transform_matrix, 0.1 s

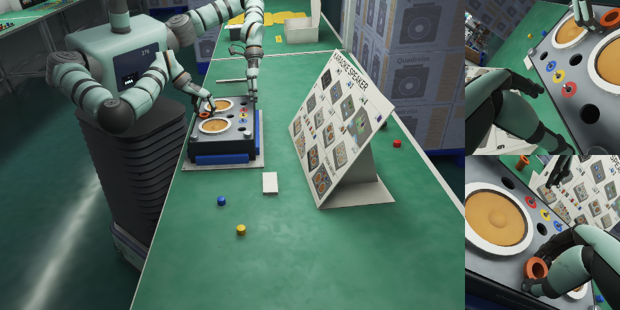R 385 48 95, 4 -1 -100, 92 39 3, 30, tips 13 17 105, 18 59 106, 3 59 106. L 464 206 124, 1 -1 -100, -64 77 -2, 80, tips 13 8 104, 17 -84 106, 4 -87 106. Base. Camera 1193 -653 612, -59 59 -54, 75 66 -9
right matrix: -0.394 0.919 0.036 0.385 0.919 0.394 -0.010 0.048 -0.023 0.030 -0.999 0.095; gripper: 0.030; thumb: 0.013 0.017 0.105; index: 0.018 0.059 0.106; middle: 0.003 0.059 0.106
left matrix: -0.765 -0.644 0.012 0.464 -0.644 0.765 -0.012 0.206 -0.001 -0.017 -1.000 0.124; gripper: 0.080; thumb: 0.013 0.008 0.104; index: 0.017 -0.084 0.106; middle: 0.004 -0.087 0.106
base: 0.000 0.000 0.000

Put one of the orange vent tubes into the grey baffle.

right matrix: -0.394 0.918 0.040 0.385 0.919 0.394 -0.009 0.048 -0.024 0.033 -0.999 0.094; gripper: 0.032; thumb: 0.013 0.015 0.105; index: 0.018 0.060 0.106; middle: 0.003 0.061 0.106
left matrix: -0.765 -0.644 0.012 0.464 -0.644 0.765 -0.012 0.206 -0.002 -0.017 -1.000 0.124; gripper: 0.081; thumb: 0.013 0.008 0.105; index: 0.017 -0.086 0.105
